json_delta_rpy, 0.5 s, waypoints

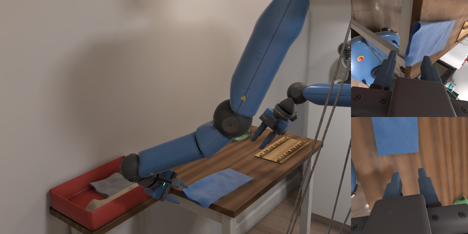R 365 -100 120, 48 33 -81, 86 -1 50, 31. L 432 252 49, -5 -74 -67, -5 -67 74, 44. Base. Camera -375 1067 702, 66 -67 -33, -72 -69 -5

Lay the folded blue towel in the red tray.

{"right": {"position": {"x": 0.1, "y": 0.1, "z": -0.1}}, "left": {"position": {"x": -0.1, "y": -20.0, "z": -23.1}, "rotation": {"roll": -0.4, "pitch": 0.4, "yaw": -0.5}, "grip": 0.56}, "base": {"forward": 0.0, "left": 0.2, "turn_left": 0.0}}
